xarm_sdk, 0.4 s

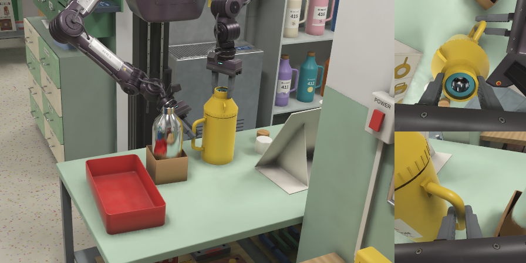R 496 -80 112, 73 42 -54, 50 -87 -1, 13. L 493 19 250, 0 0 -100, -89 -46 0, 50. Base. Camera 1995 -845 924, -80 42 -43, 44 90 5
right.set_servo_cartesian([496.1, -80.3, 111.9, -179.2, -57.2, 29.0])
right.set_gripper_position(103)
left.set_servo_cartesian([492.9, 18.8, 250.4, 179.9, 0.2, -62.4])
left.set_gripper_position(383)
base.move(0.0, 0.0, 0.0)

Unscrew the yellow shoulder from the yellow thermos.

right.set_servo_cartesian([495.8, -80.4, 112.0, -179.7, -57.2, 29.7])
right.set_gripper_position(0)
left.set_servo_cartesian([493.7, 18.6, 250.9, 179.7, -0.1, -27.6])
left.set_gripper_position(499)
base.move(-0.1, 0.1, 0.0)
